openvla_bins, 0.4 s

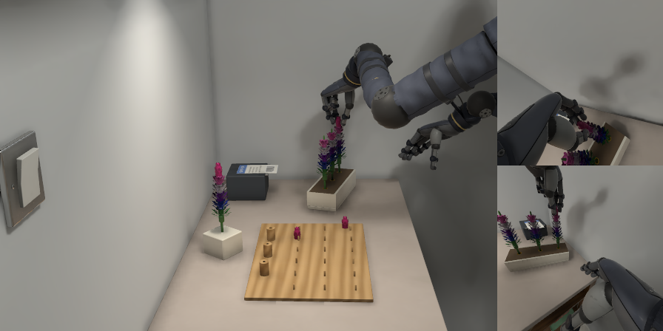R 466 -15 1786, -41 91 5, -49 -27 83, 96, tips 15 -12 123, 21 106 124, 4 106 125, -13 107 122, -28 104 102. L 256 -129 1830, 1 94 35, 65 26 -71, 14, tips 15 -32 124, 24 -62 125, 6 -62 125, -10 -43 56, -22 -42 51. Camera 652, -5 -95 -30

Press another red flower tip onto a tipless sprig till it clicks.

128 128 128 128 128 128 255 128 128 128 128 128 128 128 128 128 128 128 128 128 128 128 126 107 112 128 124 127 44 128 129 128 128 127 128 129 127 128 128 129 134 128 129 132
